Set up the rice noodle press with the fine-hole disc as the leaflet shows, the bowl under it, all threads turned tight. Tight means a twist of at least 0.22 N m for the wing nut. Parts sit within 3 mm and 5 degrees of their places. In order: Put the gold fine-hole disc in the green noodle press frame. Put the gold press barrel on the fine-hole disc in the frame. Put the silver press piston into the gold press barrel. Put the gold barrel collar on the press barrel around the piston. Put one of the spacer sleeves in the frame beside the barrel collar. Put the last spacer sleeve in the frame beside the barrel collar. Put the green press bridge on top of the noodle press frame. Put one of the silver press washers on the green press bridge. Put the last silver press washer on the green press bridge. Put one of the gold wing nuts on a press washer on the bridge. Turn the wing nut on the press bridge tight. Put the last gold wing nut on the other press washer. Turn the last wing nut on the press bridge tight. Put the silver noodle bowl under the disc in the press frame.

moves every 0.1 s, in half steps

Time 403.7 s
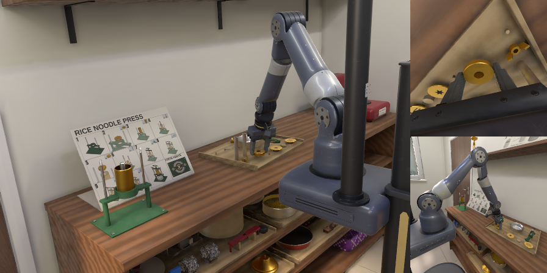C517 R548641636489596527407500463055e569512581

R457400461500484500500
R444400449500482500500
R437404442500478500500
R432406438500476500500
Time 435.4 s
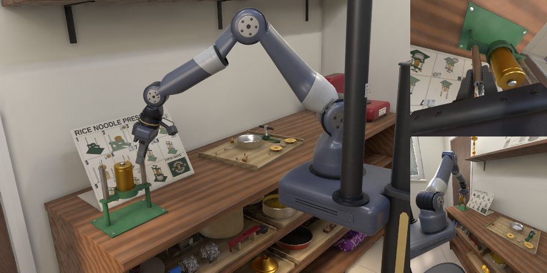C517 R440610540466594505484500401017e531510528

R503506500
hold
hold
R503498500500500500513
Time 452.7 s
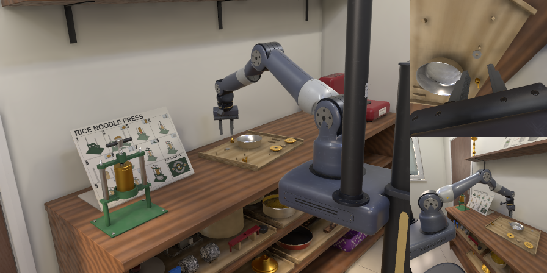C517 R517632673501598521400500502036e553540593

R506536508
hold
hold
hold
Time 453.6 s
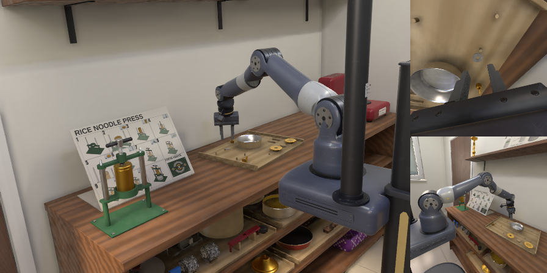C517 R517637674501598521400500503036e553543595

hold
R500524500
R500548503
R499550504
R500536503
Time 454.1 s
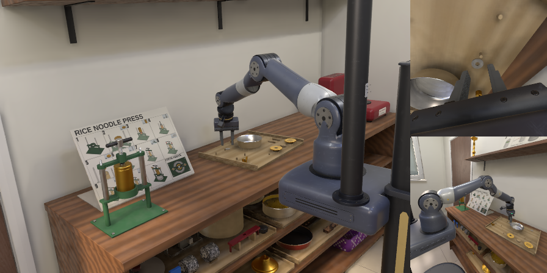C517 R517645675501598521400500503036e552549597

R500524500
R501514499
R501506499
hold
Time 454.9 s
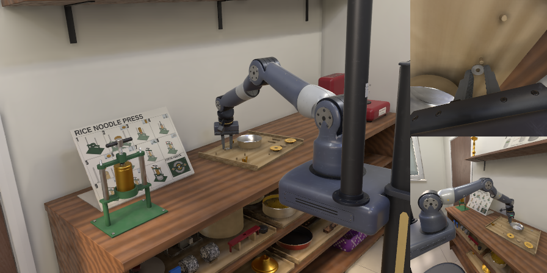C517 R516649675501598521400500503022e551552597

hold
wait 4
R501488499
R501468499501498501500
R496436493501490501500
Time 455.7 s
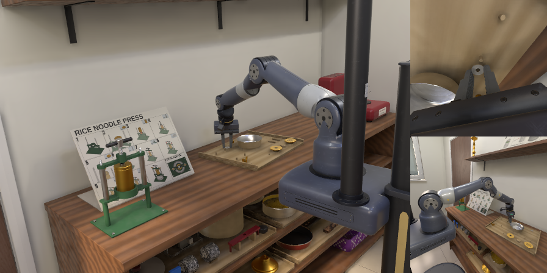C517 R516646675501598521400500503022e552549597

R488406483501482501500
R481386471503476500500
R475382459503472500500
R468388450501470501500
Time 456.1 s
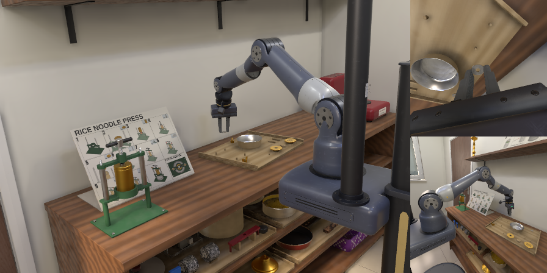C517 R513624669496597523401500486022e553532589

R461390440503468503500
R455400432504466501500
R450406425504464501500
R448412419504464501500
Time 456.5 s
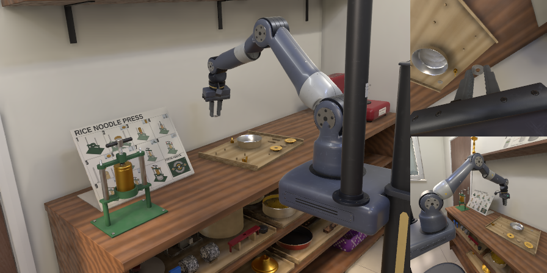C517 R503602655489596524408499461022e554515576

R445416416504464501500
R442422411503462500500
R440432406501460501500
R439442402501460501500
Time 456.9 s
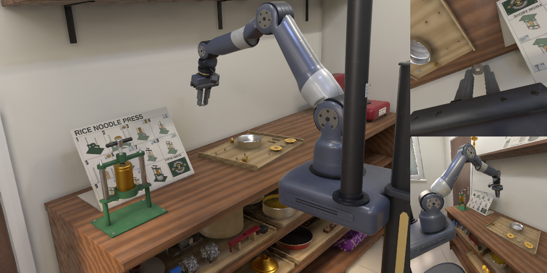C517 R490585636481596523423500436022e555505562

R436454397501460501500
R433470394501460501500
R432482392503460500500
R430492391503460500500
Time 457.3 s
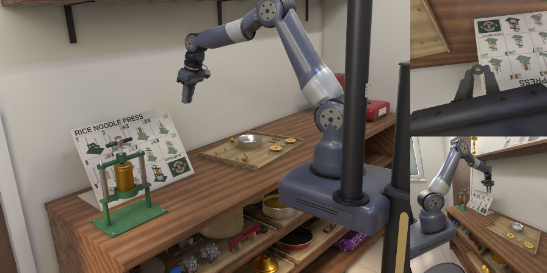C517 R475578612475595518446502416022e554500551

R430498388500458500500
R431498390500458500500
R433498391500460500500
R433498388499460499500
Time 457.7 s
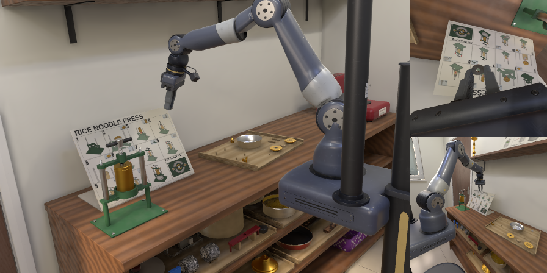C517 R460578588471595510474503403022e548500544

R433498388500460497500
R433500388500460497500
R433498388500460497500
R436498391499462496500
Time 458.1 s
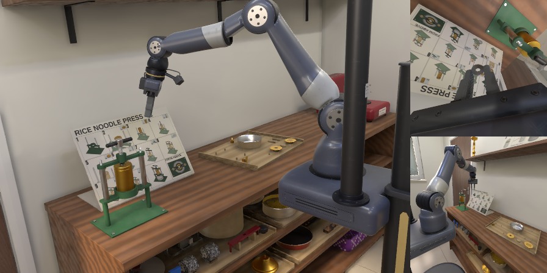C517 R444578564472596502504503400022e540504537

R434498389499464496500
R434500389499464496500
R436500391500464497500
R436504391500466497500
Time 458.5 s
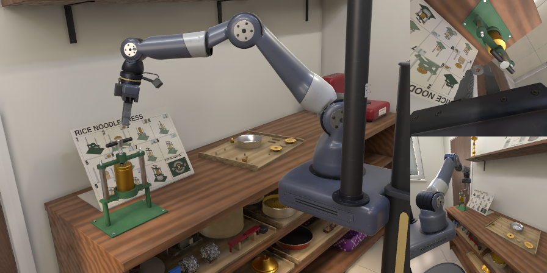C517 R430578540476597495532502405022e527514530

R436510391499468496500
R442526399499470496500
R453548422499476499500
R469560448499480499500
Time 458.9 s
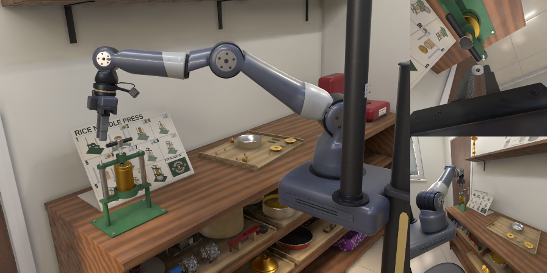C517 R417584518481598489551501414022e512533522

R487562473499484499500
R498546490500490500500
R501520499
hold
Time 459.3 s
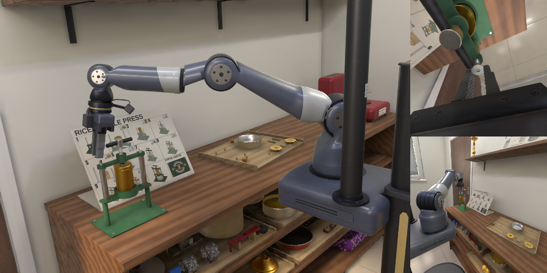C517 R414594515483598488558500419022e509539521

hold
hold
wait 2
R507496501
hold
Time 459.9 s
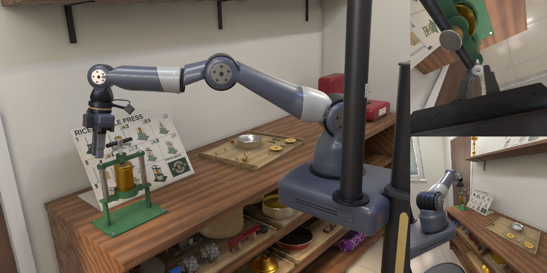C517 R415594515483598488558500419022e509539521

hold
hold
R504504501503500500500
R506510500504500499500
R506512500504500499500
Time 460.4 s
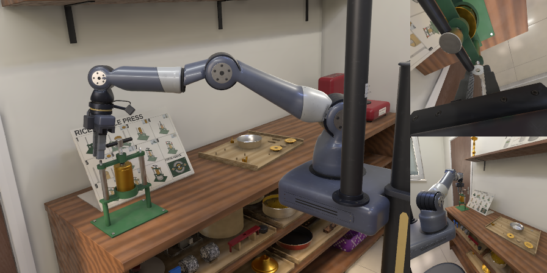C517 R415595515483598489558501419022e510539521

R504512501
R503514500
R503514500
R503514500
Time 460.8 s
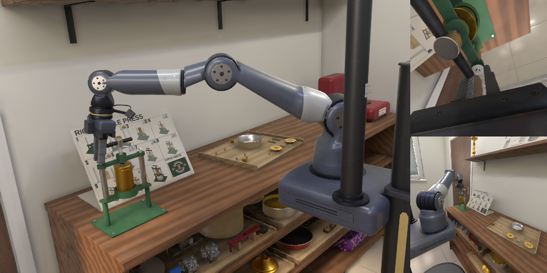C517 R415599515484598490558502419022e509539521

R503512500
hold
hold
hold
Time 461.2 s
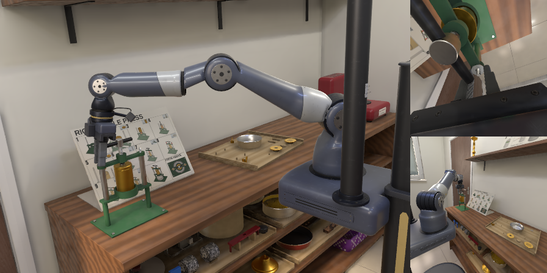C517 R415600515484598490558502419022e509539521

R503498500500500500510
hold
hold
hold
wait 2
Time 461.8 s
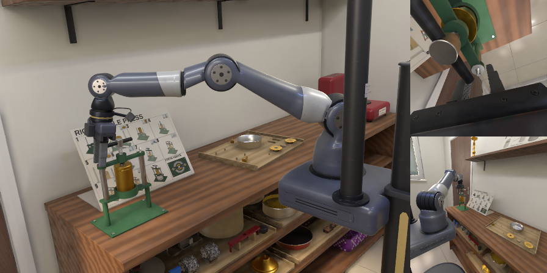C517 R415600515484598490558502419032e509539521

R504476501500502500500
R506450503499504501504
R512426517499510501500
R522416535500516503500
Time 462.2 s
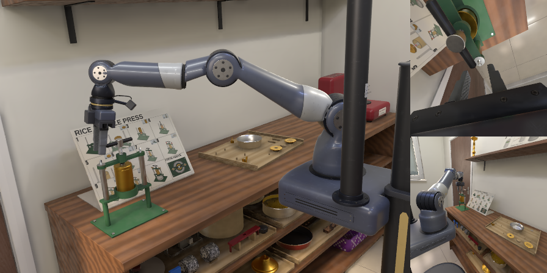C517 R416589518483598491554502416036e511536521

R535424562500520503500
R547442584499522504500
R554468597499522504500
R556490595499522504500
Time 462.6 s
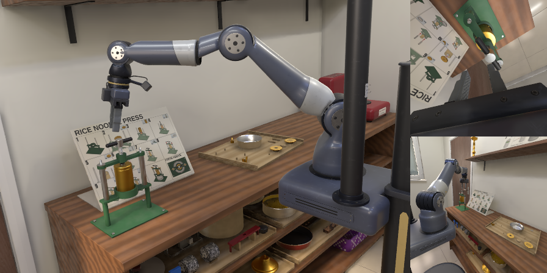C517 R426579536478597493539502408036e521520528

R550518590500524503500
R548540588500526503500
R548554588501526504500
R551556591501526504500
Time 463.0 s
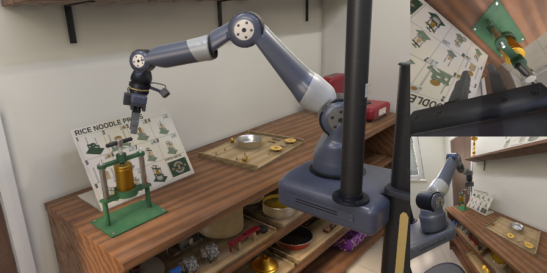C517 R436589555474597498521503402036e530512535

R553556592501526504500
R551558594501526504500
R553558595501526504500
R553556592501526504500
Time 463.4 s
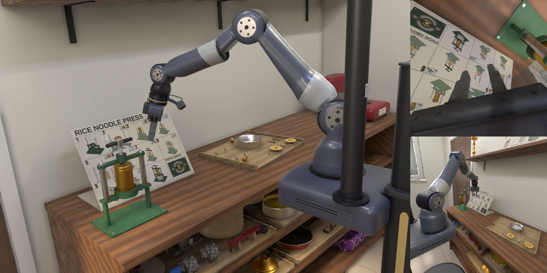C517 R447602576472596504501504400036e534510543

R553556592501524504500
R551556591501522504500
R544552576503518503500
R535546559501514501500
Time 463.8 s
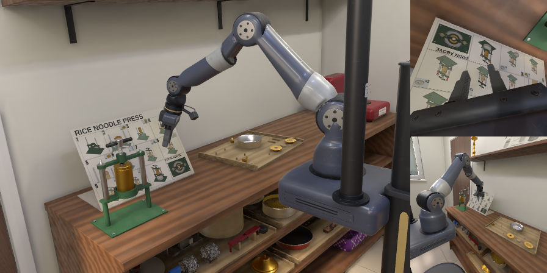C517 R456614594470595509486505401036e536513552

R520526534
R510508513501502501500
hold
hold
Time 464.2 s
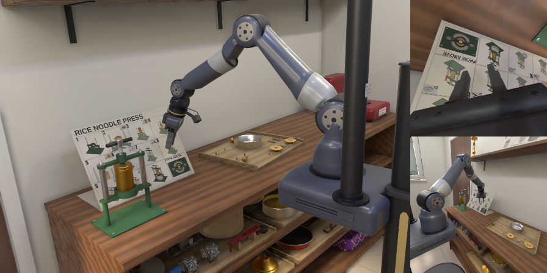C517 R458616597470595510484505401036e536514555

hold
hold
R501498499
hold
R501498499
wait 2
B500499500
B500493500
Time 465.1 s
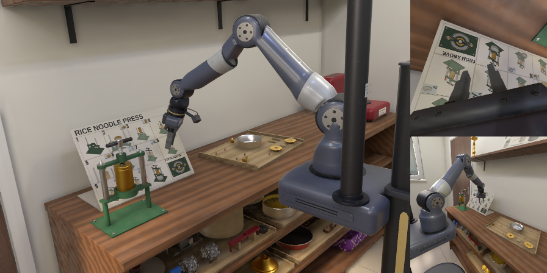C517 R458616597470595510484505401036e536514555

B500481500
B500467500
B501455500
B501447500
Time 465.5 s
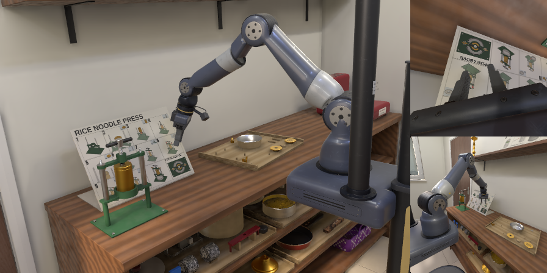C517 R467616606470595510484505401036e546514564

B500442500
B500439500
B500439500
B501445500
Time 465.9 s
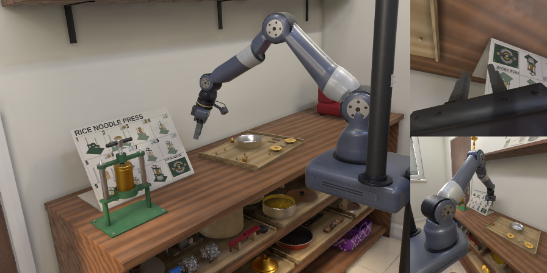C517 R486616624470595510484505401036e564514582

B501454500
B500464500
B500477499
B500490500
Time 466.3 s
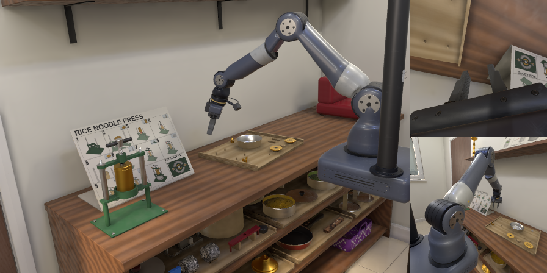C517 R498616635469595510484505401036e576514593

hold
hold
hold
hold
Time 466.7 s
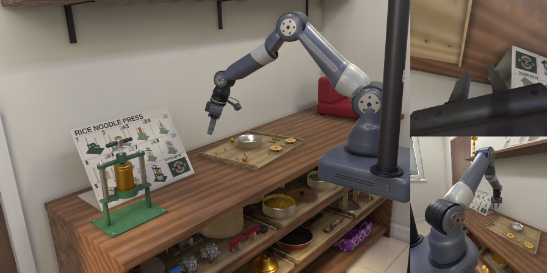C517 R498616635470595510484505401036e576514593

R523492536500508500500
R545488574499516499500
R560490599497522497500
R564496609497526497500
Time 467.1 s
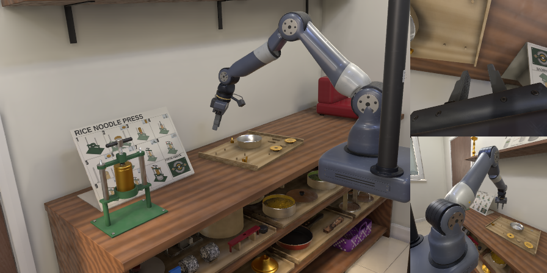C517 R506615648472595512474504404036e580514599

R567498615497528497500
R567498615497530497500
R567500615497532497500
R567500615497534497500
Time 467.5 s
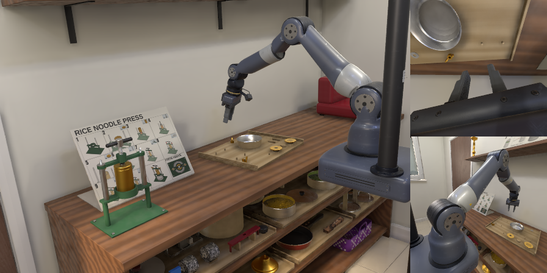C517 R520615674477596515453503412036e585519610

R569502613497534497500
R567508612497532497500
R566528608497532497500
R560550599496530499500
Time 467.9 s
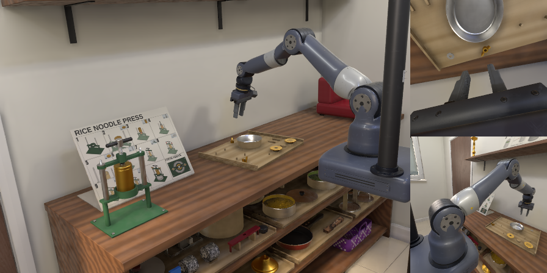C517 R534618698483597517433501426036e589531624

R553564587496526499500
R544572576499524499500
R532568553500518500500
R519556532500512500500
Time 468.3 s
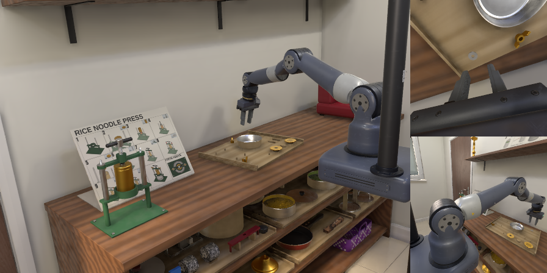C517 R543633715487598517421500439036e591550635

R510532515
hold
hold
hold
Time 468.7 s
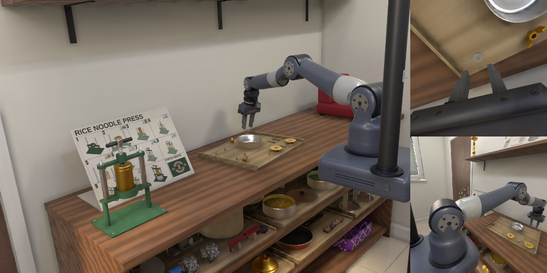C517 R545637717488598517419500441036e591555636

hold
hold
R500524500
R497548500
R496552501
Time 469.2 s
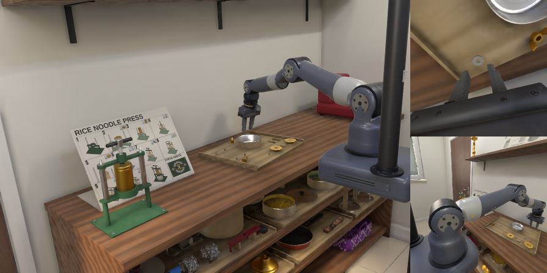C517 R544642717488598517419500441036e590559637

R497536500500502500500
R500524500
R500514500
hold
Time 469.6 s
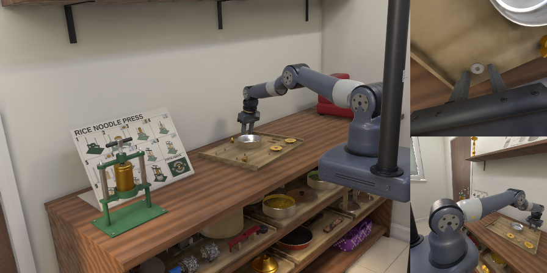C517 R543649718488598517419500442036e590564637

hold
R501500499
hold
R501500499500500500477
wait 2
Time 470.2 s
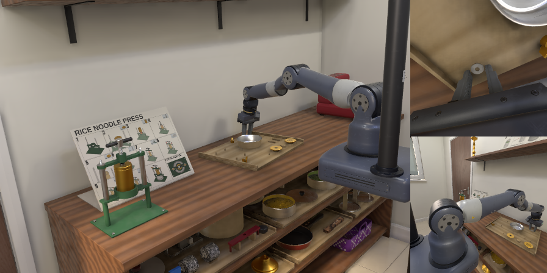C517 R543649718488598517419500442023e590565637

hold
hold
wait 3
R501496499
R501482499500498500500
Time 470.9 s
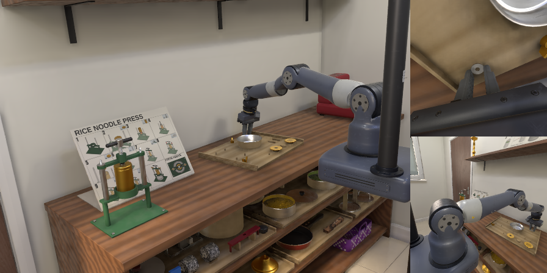C517 R543648717488598517419500442022e590564637

R500460494501496501500
R495434479503488500500
R488416461504476501500
R479414438504468501500
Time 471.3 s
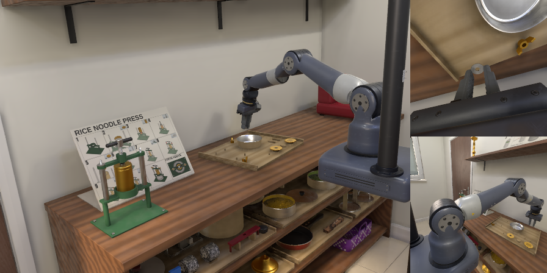C517 R541634712485597518427501432022e590550634

R476420421506464500500
R470428410507460501500
R468438403506460503500
R466454397506460503500
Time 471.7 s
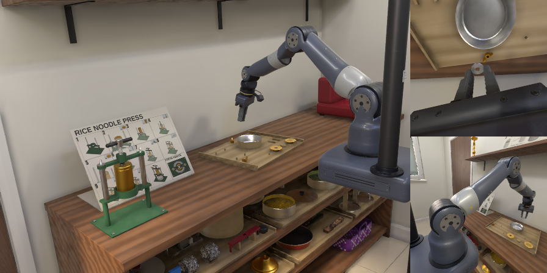C517 R535620692478596518450505413022e590527622

R465468392506460503500
R465484389506460503500
R467494393504464504500
R470500404501472504500
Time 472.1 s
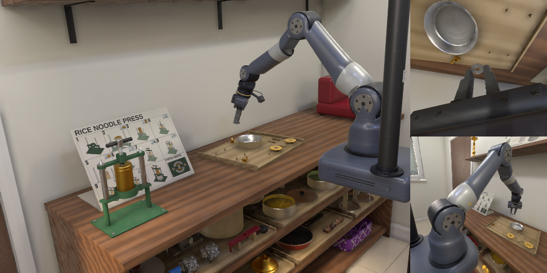C517 R527617668471595515476508403022e590514609

R476502421501478504500
R488502455501488501500
R497498486500496500500
R501498499
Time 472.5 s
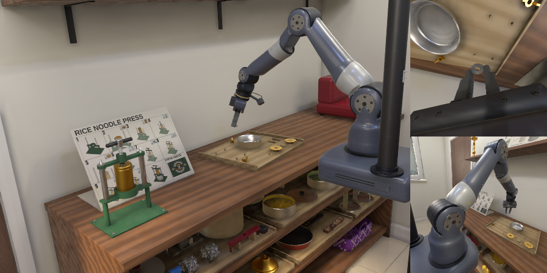C517 R524617660469594513484508402022e589511604

hold
hold
B500505500
B500515500
B500525500
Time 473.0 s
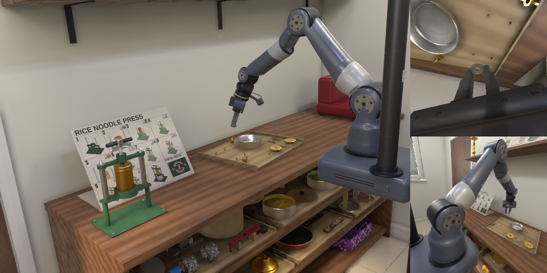C517 R523617659469594513484508402022e587511603

B500535500
B500544500
B500551500
B500558500
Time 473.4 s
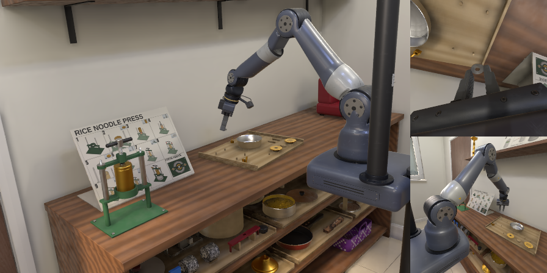C517 R509617646469594513484508402022e574511590

B500562500
B500566499
B500568499
B500567500
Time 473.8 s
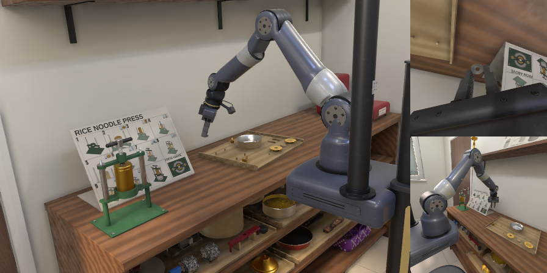C517 R489617627469594513483508402022e553511571

B500566500
B499562500
B499557500
B500551500
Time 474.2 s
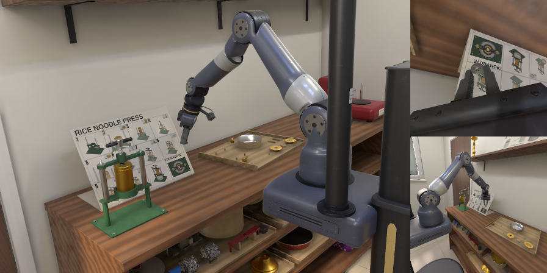C517 R469617608469594513483508402022e533511552

B500543500
B500535500
B500526500
B500515500
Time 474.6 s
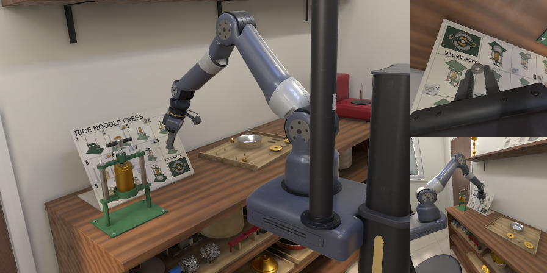C517 R457617597469594513483508402022e522511541

hold
hold
hold
hold
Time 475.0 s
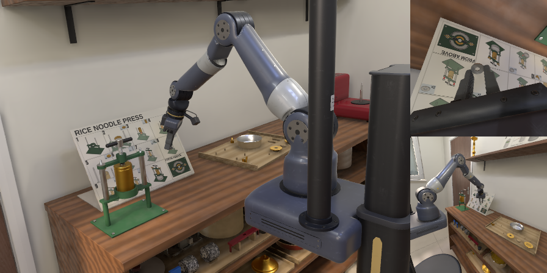C517 R456617596469594513483508402022e521511541

hold
hold
R492470465499488499500
R482442430497476497500
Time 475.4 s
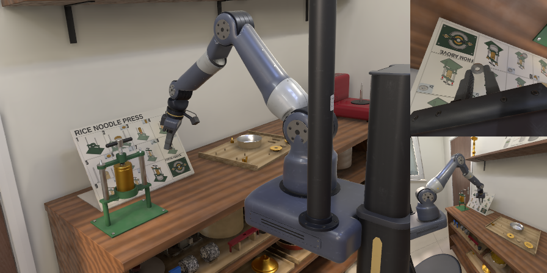C517 R456616594469594511487507401022e521510539

R474424406497466494500
R473424399496458493500
R471426394496454493500
R471430389496452493500
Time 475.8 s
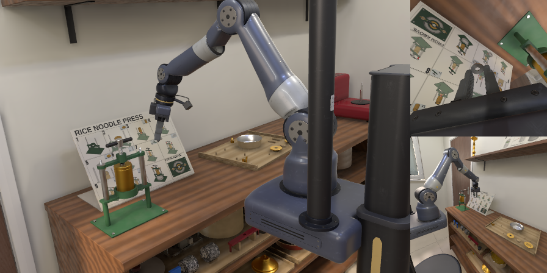C517 R450600573472596501516506401022e524502527

R471436389496454493500
R474444394496456493500
R476466401497462494500
R476494407498468493500
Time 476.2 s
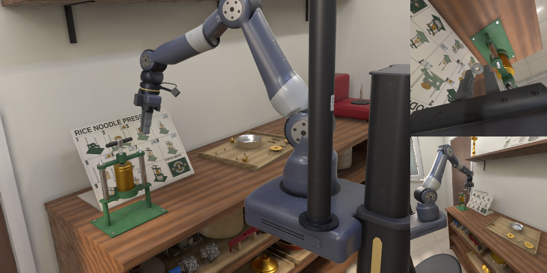C517 R443588550478597491547502412022e524498517

R480522428499476496500
R489534454499482499500
R498524479499490499500
hold
